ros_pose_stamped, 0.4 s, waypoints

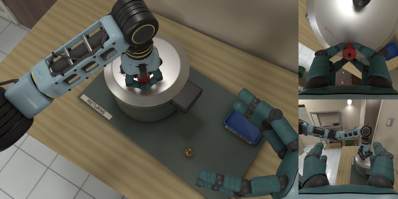R 475 -90 436, -1 100 -7, 100 1 -4, 112, tips 19 -66 131, 19 66 131, -19 66 131, -19 -66 131. L 591 138 212, 0 0 -100, 67 -74 0, 17, tips 19 19 130, 19 -14 131, -19 -3 129, -19 7 130. Base. Camera 344 -61 807, 32 24 -92, 52 -86 -5
right_pose: {position: {x: 0.4753, y: -0.0903, z: 0.4364}, orientation: {x: -0.526, y: -0.508, z: -0.469, w: 0.495}}
right_gripper: {position: 0.1117}
right_thumb: {thumb_x: 0.0186, thumb_y: -0.0659, thumb_z: 0.1312}
right_index: {index_x: 0.0186, index_y: 0.0657, index_z: 0.1312}
right_middle: {middle_x: -0.0186, middle_y: 0.0657, middle_z: 0.1312}
right_ring: {ring_x: -0.0186, ring_y: -0.0657, ring_z: 0.1312}
left_pose: {position: {x: 0.5910, y: 0.1385, z: 0.2122}, orientation: {x: -0.933, y: -0.359, z: 0.001, w: 0.001}}
left_gripper: {position: 0.0171}
left_thumb: {thumb_x: 0.0194, thumb_y: 0.0191, thumb_z: 0.1304}
left_index: {index_x: 0.0186, index_y: -0.0142, index_z: 0.1309}
left_middle: {middle_x: -0.0186, middle_y: -0.0031, middle_z: 0.1293}
left_ring: {ring_x: -0.0186, ring_y: 0.0071, ring_z: 0.1299}
base: {forward: 0.0000, left: 0.0000, turn_left: 0.000}

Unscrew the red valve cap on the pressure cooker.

right_pose: {position: {x: 0.4755, y: -0.0894, z: 0.4364}, orientation: {x: -0.526, y: -0.509, z: -0.470, w: 0.494}}
left_pose: {position: {x: 0.5910, y: 0.1382, z: 0.2125}, orientation: {x: -0.933, y: -0.359, z: 0.002, w: 0.001}}
left_gripper: {position: 0.0137}
left_thumb: {thumb_x: 0.0184, thumb_y: 0.0186, thumb_z: 0.1306}
left_index: {index_x: 0.0186, index_y: -0.0112, index_z: 0.1309}
left_middle: {middle_x: -0.0186, middle_y: -0.0057, middle_z: 0.1313}
left_ring: {ring_x: -0.0186, ring_y: 0.0097, ring_z: 0.1300}
base: {forward: 0.0002, left: 0.0002, turn_left: 0.001}
